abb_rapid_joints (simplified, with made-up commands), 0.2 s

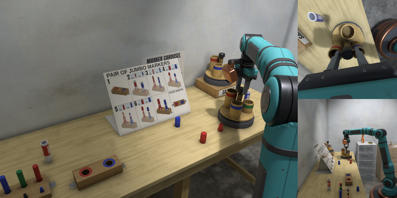R joints 46 11 85 0 83 -118, 559 -509 973, 0 0 -100, -95 31 -1, 45. Camera -35 424 1483, 73 -48 -49, -55 -83 0
MoveAbsJ [45.7,11.0,85.3,0.1,83.2,-117.6], v10, fine, tool0;
g_MoveTo 45.1;

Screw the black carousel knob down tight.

MoveAbsJ [45.7,10.9,85.5,0.1,83.2,-117.6], v10, fine, tool0;
g_MoveTo 5.1;
